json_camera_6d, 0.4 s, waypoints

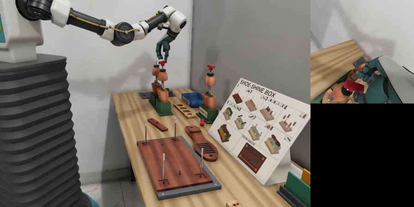R 44 -257 1394, 1 94 33, -59 -26 76, 29, tips 15 25 125, 23 68 125, 6 69 125, -10 40 66, -21 39 59. Base. Camera 536, -1 -94 -33
{"arm": {"position": [0.044, -0.257, 1.394], "rotation": [-0.807, 0.199, -0.556, -0.591, -0.264, 0.763], "gripper": 0.029, "thumb": [0.015, 0.025, 0.125], "index": [0.023, 0.068, 0.125], "middle": [0.006, 0.069, 0.125], "ring": [-0.010, 0.040, 0.066], "little": [-0.021, 0.039, 0.059]}, "base": [0.000, 0.000, 0.000]}

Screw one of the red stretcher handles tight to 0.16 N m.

{"arm": {"position": [0.044, -0.243, 1.399], "rotation": [-0.692, 0.239, -0.682, -0.722, -0.228, 0.653], "gripper": 0.025, "thumb": [0.015, 0.029, 0.125], "index": [0.024, 0.066, 0.125], "middle": [0.006, 0.066, 0.125], "ring": [-0.010, 0.040, 0.066], "little": [-0.021, 0.038, 0.058]}, "base": [0.001, 0.000, 0.000]}
